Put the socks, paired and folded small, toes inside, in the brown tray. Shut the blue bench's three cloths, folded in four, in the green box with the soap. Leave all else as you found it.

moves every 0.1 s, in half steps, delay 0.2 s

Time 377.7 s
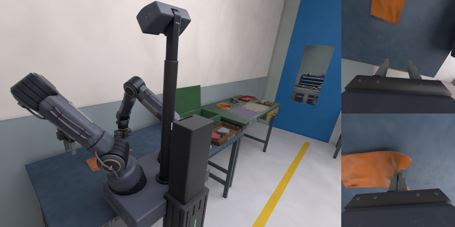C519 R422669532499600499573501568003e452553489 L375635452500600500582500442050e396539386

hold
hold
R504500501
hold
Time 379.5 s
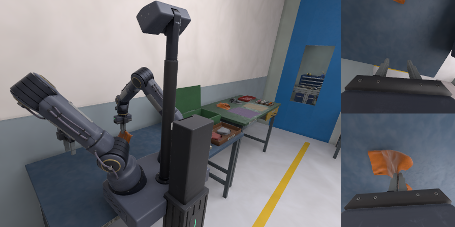C519 R422642532499600500571500570003e464539481 L375635452500600500582500442050e396539386

R511442510
R517440517e523486500
R524440521e525486502
R531436528e529482508
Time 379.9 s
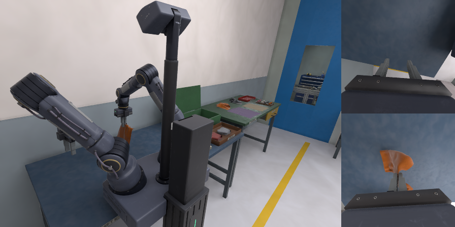C519 R424630533499600500571500571003e470535480 L375635452500600500582500442050e396539386

R535436533
R538438537
R542440538
R542444538
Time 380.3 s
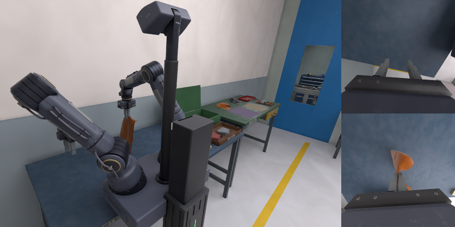C519 R429617538499600500571500571003e476531481 L375635452500600500582500442050e396539386

R543446540
R543450540
R541456540
R541462540e510498518
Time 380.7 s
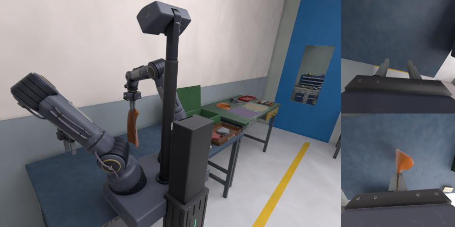C519 R437605546499600500571500571003e483527485 L375635452500600500582500442050e396539386

R542464542
R547466546
R549466547
R552468550
